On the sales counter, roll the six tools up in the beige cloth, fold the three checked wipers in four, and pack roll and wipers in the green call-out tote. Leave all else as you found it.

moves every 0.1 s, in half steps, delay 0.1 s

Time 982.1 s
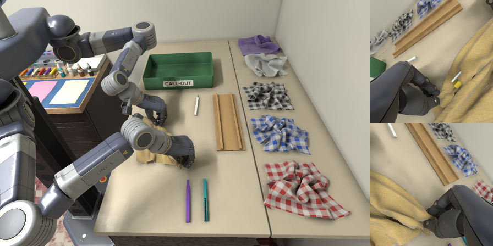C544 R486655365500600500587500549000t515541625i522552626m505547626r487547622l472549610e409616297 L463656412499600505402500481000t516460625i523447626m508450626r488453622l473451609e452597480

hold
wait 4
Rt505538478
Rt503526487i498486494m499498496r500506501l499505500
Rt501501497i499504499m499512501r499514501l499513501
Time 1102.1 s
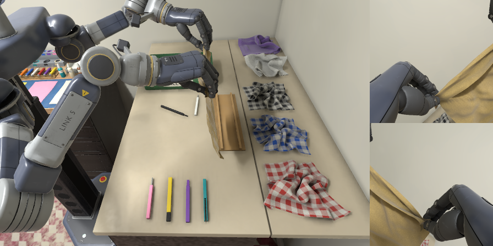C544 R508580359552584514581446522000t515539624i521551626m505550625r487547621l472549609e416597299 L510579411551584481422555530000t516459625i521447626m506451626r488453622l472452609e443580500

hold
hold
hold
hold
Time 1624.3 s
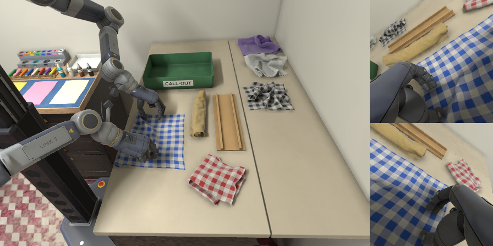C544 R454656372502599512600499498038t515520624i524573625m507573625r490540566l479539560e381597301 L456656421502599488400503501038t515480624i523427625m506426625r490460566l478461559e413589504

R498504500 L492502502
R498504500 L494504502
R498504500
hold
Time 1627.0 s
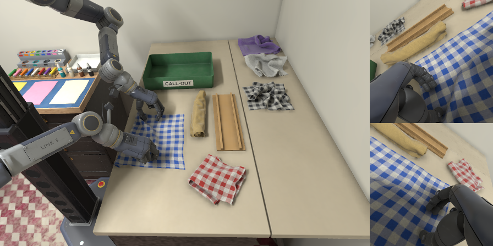C544 R454657372502599512600498498038t515520624i524573625m507572625r490540566l479539560e381598302 L455657421501599488400501501038t515479624i523427625m506426625r490460566l478461559e412589504

Lt500502501
Rm500504502 L498506500
L498506500500500502500t501502501
Lm500500501
hold
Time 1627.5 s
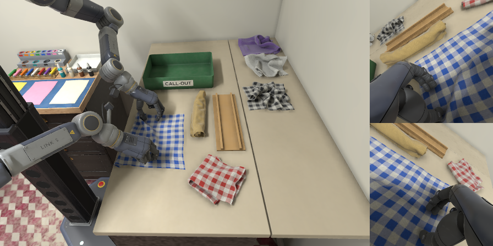C544 R454657372502599512600498498038t515521624i524573625m507573625r490540566l479539560e381598302 L455657421500599488400500501038t515479624i523427625m506426625r490460566l478461559e413589503

hold
R498504500t500505500i500495500m500496500 Lt500495500i500505500m500505500
Rm500495500
R498506502i500495500 Li500505500m500505500
Rt500504500i500495500m500495500 L498506502t500495500i500505500m500505500
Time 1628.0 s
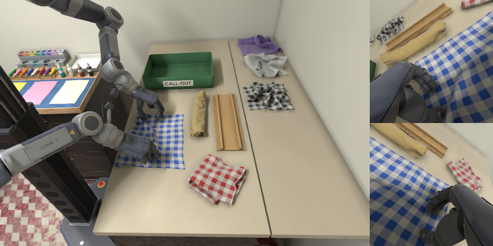C544 R454657372502599512600498498031t515524624i524570625m507570625r490540566l479539560e381598302 L455657421500599488400500501033t515478625i523430625m506430625r490460566l478461559e413589503

Rt500504500i500495500m500496500 Lt500495500i500505500m500504500
R498506500500500502500i500495500m500496501 Lt500495500i500505500m500504500
Rt500504500i500495500m500496501 Lt500494500i500505500m500504500
Rt499505500i500495500m500496501 Lt500494500i500505500m500504500
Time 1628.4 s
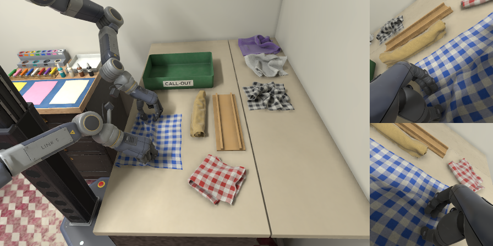C544 R454658372501599512600499498022t516527624i524564625m507564624r490540566l479539560e381598302 L455657421500599488400500501024t515474625i523436625m506435625r490460566l478461559e413589504

Ri500495500m500496501 Lt500494500i500505500m500504501
Rt499505500i500495500m500496501 Lt500494500i500505500m500504501
Rt500505500i500495500m500496501 L500504502t500494499i500505500m500505500
R498504500t500505500i500494500m500496501 Lt500493500i500505500m500505500
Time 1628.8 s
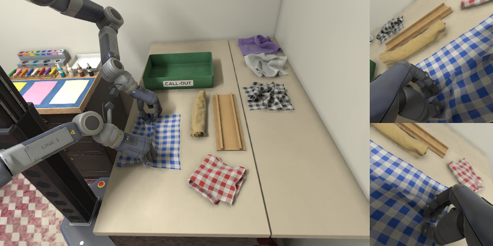C544 R454657372501599512600499499011t515532625i524558626m507558625r490540566l479539560e381598302 L455657421500599488400500501012t515468625i524442626m506441625r490460566l478461559e413589504

Rt500506500i500494500m500496501 L500506500t499494500i500506500m500505500
Rt500506500i500494500m500496501 Lt499495500i500506500m500505500
Rt500506500i500494499m500496501 Lt500493499i500506499m500505500
R496506500t499507499i499494498m500495500 Lt500492499i500506498m500505500
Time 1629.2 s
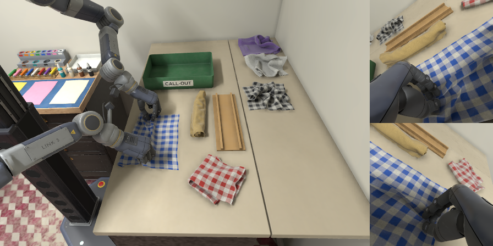C544 R454657372501599512600499499001t516537625i525552626m507552625r490540566l479539560e381598302 L455657421500599488400500501002t515464625i524448626m506447625r490460566l478461559e413589504

Ri499497499m500499500 Lt500496499m500506500
Rt500513496i497494498m499496498r500500499l500500499 Lt500491497i499503499m500503498
R496506500t501519493i497491496m499494496r500500497l500500497 Lt501484495i498505499m499506497r500500498l500500498
Rt502523492i496488496m499492496l501500497 Lt501477492i497507497m499508495r500500497l501500497
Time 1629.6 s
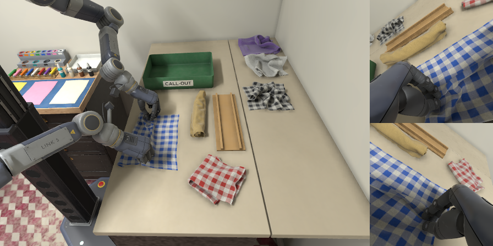C544 R454657372501599512600499499000t515537626i524552626m506551625r490540566l478539559e381598302 L455657421500599488400500501000t516464625i524452625m507449626r490460566l478461559e413589503

Rt502522492m499492496r500500497 Li497508497
Rr500500497l501501498 Lt501479492r500500497l501499497
Rl501500498 Lm499509495r500500497
Rr500500497l500500498 Ll500500498
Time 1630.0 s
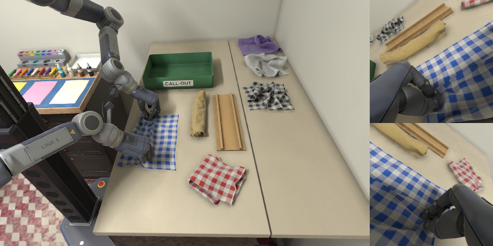C544 R454657372501599512600499499000t514539625i524550626m506551625r490540562l479540556e381598302 L455657421500599488400500501000t516461625i522455624m507448625r490460563l479460556e413589503

Rr500500497l500500498 Lr500500497l500500498
Rl500500498 Ll500500498
Rr500501497l500501498 Lr500499497l500499498
Rl500501498 Ll500499498
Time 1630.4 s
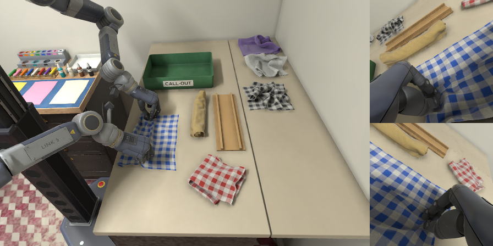C544 R454657372501599512600499499000t514539625i524550626m506551625r490540559l479540554e381598302 L455657421500599488400500501000t516461625i523454624m507448625r490460559l479460554e413589503

hold
Rr500501499l500501499 Lr499499499l500499498
R500502498l500501499 L498504502
R500500498r499501499 L498500502r500499499
R498496498r499501499 L498496500r500499499
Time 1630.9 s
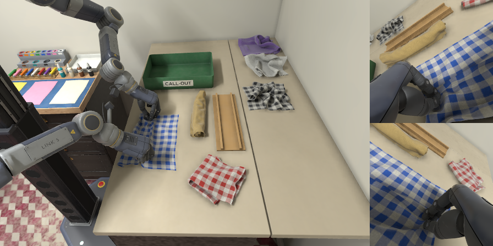C544 R454657372501599512600499499000t514539625i524550626m506551625r490542557l478542551e381598302 L455657421500599488400500501000t516461625i523454624m507448625r490458557l478458551e413589504

R498492498500500502500 L500492500
R496488500r500501499 L498488500r500499499
R496484502 L498486502
R498484502 L500484502
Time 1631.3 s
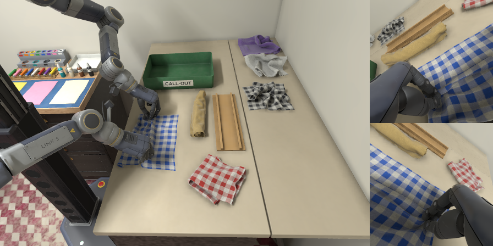C544 R454655372500599512600500499000t514539625i524550626m506551625r490543556l478542551e382597302 L455655421500599488400500501000t516461625i523454624m507448625r490457556l478458550e413589504

R500482502 L500480500500500498500
R502478500 L502478500
R504474500500500498500 L504472500500500498500
R504470500 L506468500500500498500
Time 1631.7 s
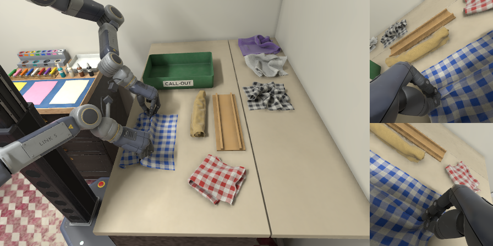C544 R455651372500599512600500499000t514539625i524550626m506551625r490543556l478542551e382597301 L456651421501599488400501501000t515461625i523454624m507448625r490457556l478458550e413587505

R504466500500500498500 L506468498500502498500
R506466500500500498500 L506466498500502498500e514484503
R506466500500500496500 L506466500500502498500e514484505
R506466500 L508466500500502496500e510488504
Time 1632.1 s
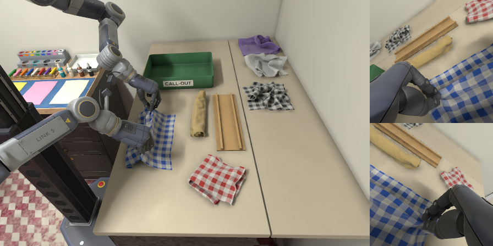C544 R456643372502599512600498499000t514540625i524550626m506551625r490543556l478542551e384596300 L458643421502599488400503502000t516461625i523454624m507448625r490457556l478458550e416584506

R506466498 L506466500e510488502
R506466500500500498500 L506464498500500498500
R508466500500502496500 L508466498500500498500
R508466500 L510468500500502496500
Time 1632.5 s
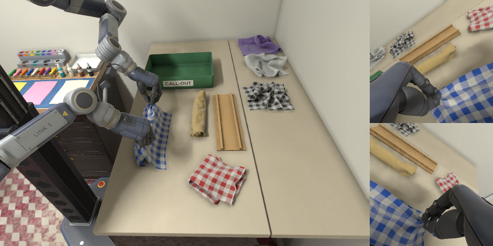C544 R459635372504599512600496498000t514540625i524550626m506551625r490543556l478542551e386595300 L460635421504599488400504503000t516461625i523454624m507448625r490457556l478458550e418582506

R512468500500500498500 L514468499
R516470499498500496500 L516470499498500498500
R518472499498502498500 L518472499500500498500
R518472499500504498500 L520474501500500498500e516484499
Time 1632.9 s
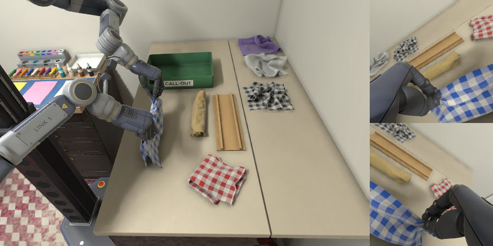C544 R462628372506599512600495497000t514540625i524550626m506551625r490543556l478542551e390595301 L464628421506599488400506504000t516461625i523454624m507448625r490457556l478458550e420580506

R520474499 L522474501e516482499
R520474499500502496500 L522474499500500496500e514486497
R520474499500502496500 L520474499e512488496
R516478501500502498500 L516478499e510490496
